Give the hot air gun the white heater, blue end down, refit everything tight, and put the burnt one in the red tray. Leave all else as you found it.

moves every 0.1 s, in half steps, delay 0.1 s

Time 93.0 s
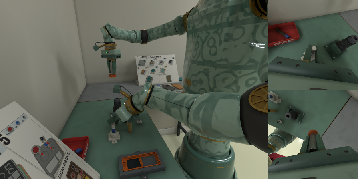C519 R468538435500600500420500560022e517487488 L473570366431564534544500590013e543521285

L500432571
L500428582
L501426586
L502432585
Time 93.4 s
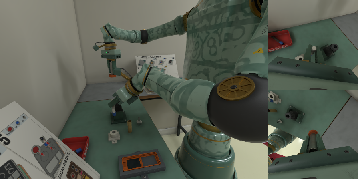C519 R468538435500600500420500560022e517487488 L473554384431564534544500590013e535521296

L501448581
L501470575
L500492562501500501500
L502506547
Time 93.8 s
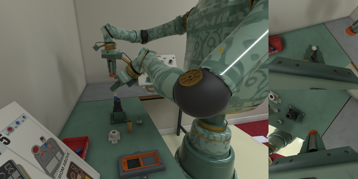C519 R468538435500600500420500560022e517487488 L473547398431564534544500590013e529522311

L502512528
L502510514
L501506504
hold
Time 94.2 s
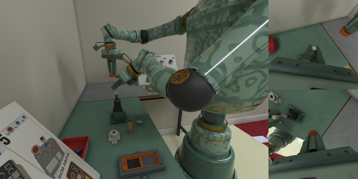C519 R468538435500600500420500560022e517487488 L473549403430563534544500590013e529523315

hold
hold
L501502499
L501506499
L503510500
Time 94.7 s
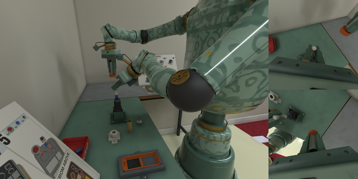C519 R468538435500600500420500560022e518487488 L473550403430563534544500590013e529523314

L503512500
L503510500
L501508499
hold
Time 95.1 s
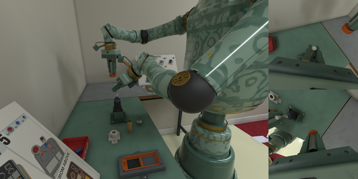C519 R468538435500600500420500560022e518487488 L474552403430563534544500590013e530524314

hold
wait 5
L501502501
L501508501
L501512499
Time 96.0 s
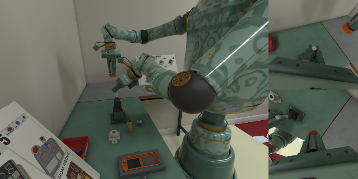C519 R468538435500600500420500560022e518487488 L474553403430563534544500590013e530524314

L501512499
hold
hold
hold
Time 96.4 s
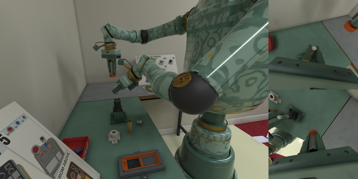C519 R468538435500600500420500560022e518487488 L474554403430563534544500590013e530524314

L500504500499500499525
hold
hold
hold
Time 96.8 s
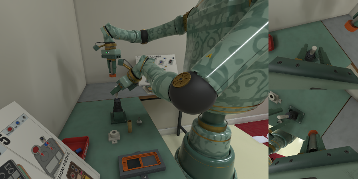C519 R468538435500600500420500560022e518487488 L474555403431564534544500590038e530524314

L507496496
L517494492
L529496481
L544502468
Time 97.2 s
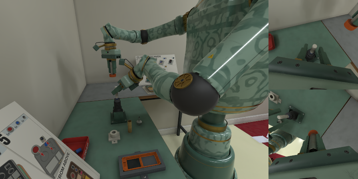C519 R468538435500600500420500560022e518487488 L477555401431564534544500590038e532525312

L553518448
L557538432
L554552423
L553558419
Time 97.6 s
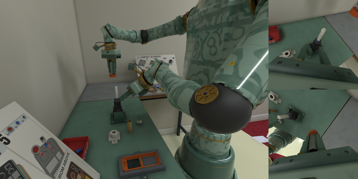C519 R468538435500600500420500560022e518487488 L488561388431563534544500590038e540528298

L553558419
L553558419
L544550430
L533536450
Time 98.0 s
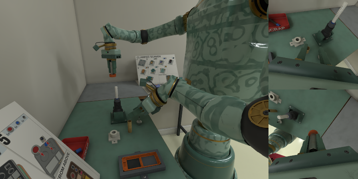C519 R468538435500600500420500560022e518487488 L498573372431563534544500590038e552526283

L518520472
L508508488
hold
hold
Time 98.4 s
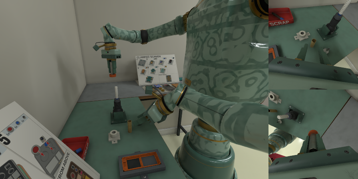C519 R468538435500600500420500560022e518487488 L500576368431563534544500590038e555525280

L501500501
hold
hold
L500500500
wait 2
L493508504
L483516511
L471526516
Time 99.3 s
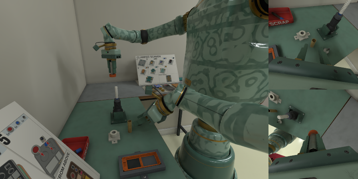C519 R468538435500600500420500560022e518487488 L499577369431564534544500590038e554526282

L465532518
L465530516
L474522513
L484516509
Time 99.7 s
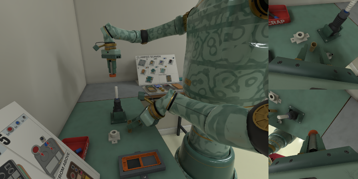C519 R468538435500600500420500560022e517487488 L492583372430563534544500590038e550528288

L491510505
L494504503
hold
hold
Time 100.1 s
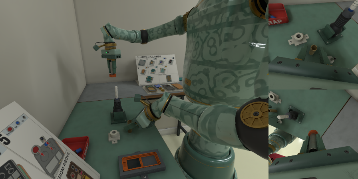C519 R468538435500600500420500560022e518487488 L490585373431563534544500590038e549528289

hold
hold
hold
L501498499
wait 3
L500500500500500500495
hold
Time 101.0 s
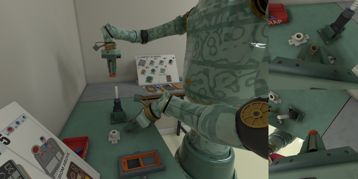C519 R468538435500600500420500560022e518487488 L490585373431564534544500590037e549528289

L501498499500500500495
hold
L500500500500500500495
hold
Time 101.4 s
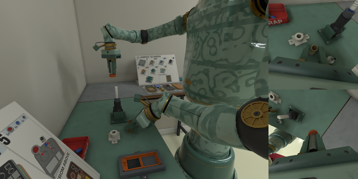C519 R468538435500600500420500560022e518487488 L490585373431564534544500590023e550528289

L501498501500500500495
hold
L501500499500500500495
hold
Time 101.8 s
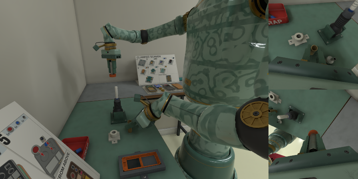C519 R468538435500600500420500560022e518487488 L490585373431564534544500590017e549528289

hold
hold
L500492500
L500474500
L497450506
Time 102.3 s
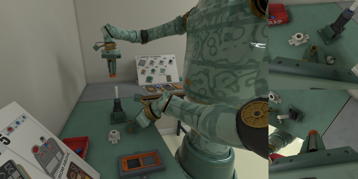C519 R468538435500600500420500560022e517487488 L490583373431564534544500590017e549528288

L492428512
L486412524
L479404539
L473404550
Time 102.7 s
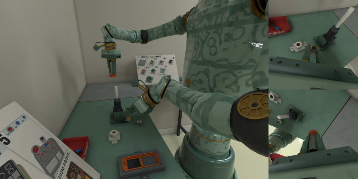C519 R468538435500600500420500560022e517487488 L488566378431564534544500590017e544524289

L471402554
L471400554
L472402553
L471412554
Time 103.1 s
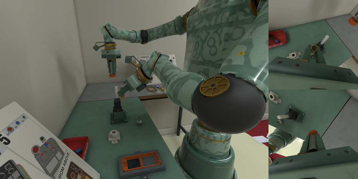C519 R468538435500600500420500560022e517487488 L481545389431564534544500590017e533521300

L469434555
L471462554
L475490550501500501500
L480508537
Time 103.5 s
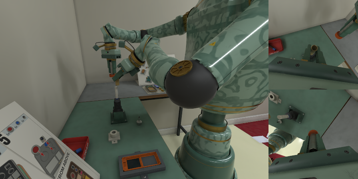C519 R468538435500600500420500560022e517487488 L475537400431564534544500590017e525518312

L489514521
L497510508
hold
hold
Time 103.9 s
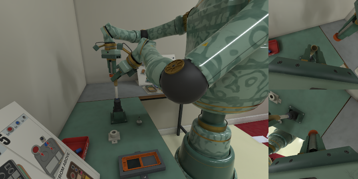C519 R468538435500600500420500560022e517487488 L474539403431563534544500590017e525518314

hold
L500504500
L499508501
L499510501
L500512500
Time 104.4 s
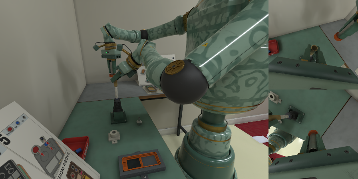C519 R468538435500600500420500560022e518487488 L473540403430563534544500590017e525518314

L501512499
L501512499
L500514500
hold
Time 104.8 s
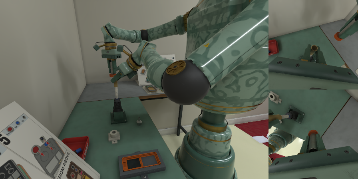C519 R468538435500600500420500561022e518487488 L474541403430563534544500590018e525519314

hold
hold
L501506499
L500502500
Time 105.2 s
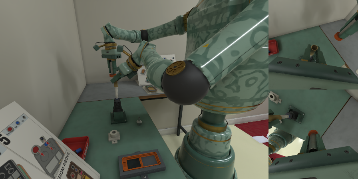C519 R468538435500600500420500560022e518488488 L474541403430563534544500590017e525519314

L499496499
L500492500
hold
hold
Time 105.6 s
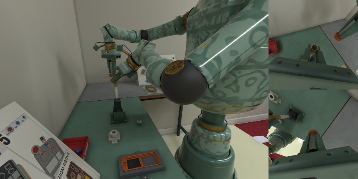C519 R468538435500600500420500560022e517487488 L473540403431563534544500590017e525518314

hold
L500498500
hold
hold
L503500497
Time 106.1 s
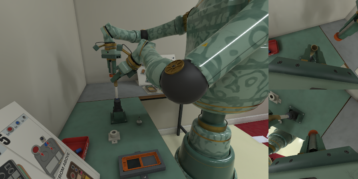C519 R468538435500600500420500560022e518487488 L473540403431563534544500590017e525518314

L504502496
L504508496
L503510497
L501510499
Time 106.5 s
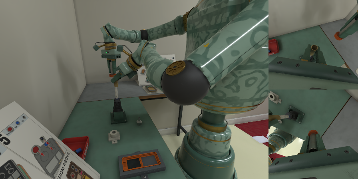C519 R468538435500600500420500560022e518487488 L474541403430563534544500590017e526519314

L501512499
hold
hold
L501506499
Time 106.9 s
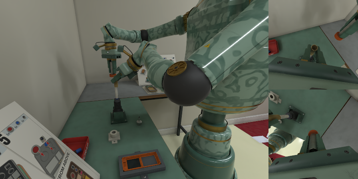C519 R468538435500600500420500561022e518487488 L474541403430562535544500590017e526519313

L501502499
L500496500
L500492500
L500492500
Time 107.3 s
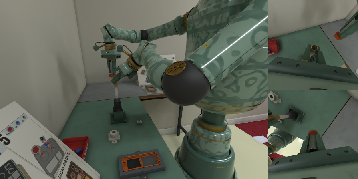C519 R468538435500600500420500560022e517487488 L474540403431563534544500590017e525518314

hold
hold
hold
L502494496
L507488490
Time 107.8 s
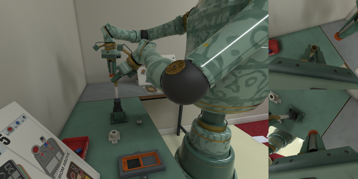C519 R468538435500600500420500560022e517487488 L474539402431563534544500590017e525518314

L520488471
L532492455
L538494443
L536496442
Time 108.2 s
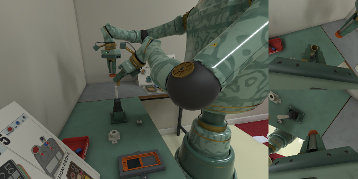C519 R468538435500600500420500560022e518487488 L479537394430563534544500590017e528519305

L530498450
L524500464
L515500481
hold
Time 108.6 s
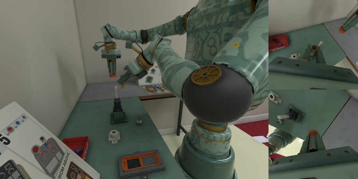C519 R468538435500600500420500561022e518487488 L484537386430563534544500590017e532519297

hold
hold
L494500508
L486500521
L477500534
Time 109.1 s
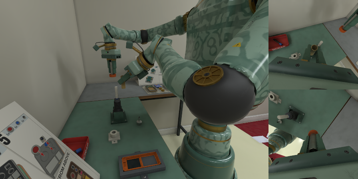C519 R468538435500600500420500560022e517487488 L484538387431563534544500590017e531519299

L473500544
L471500548
L471502548
L473502544
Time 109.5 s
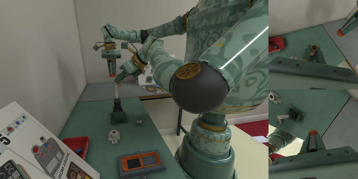C519 R468538435500600500420500560022e517487488 L478538397431563534544500590017e526518309

L476504539
L485506525
L494508511
hold
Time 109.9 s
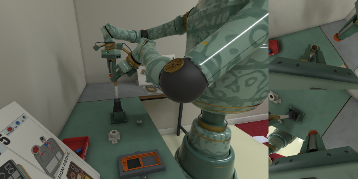C519 R468538435500600500420500560022e517487488 L473539403431563534544500590017e525517315

hold
hold
hold
L501502501
L501506501
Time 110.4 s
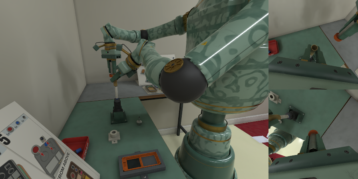C519 R468538435500600500420500560022e518487488 L473540404431563534544500590017e525518315

L501510501
L500512500
L501512499
L501514499
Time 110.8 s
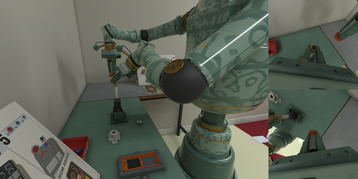C519 R468538435500600500420500560022e518487488 L473541404430563534544500590017e525518315

L500516500
hold
hold
hold
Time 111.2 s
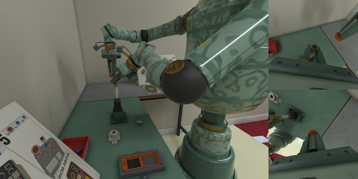C519 R468538435500600500420500560022e518488488 L473542404430563534544500590017e525518315

L501504499
L500500500
L500494500
L500490500
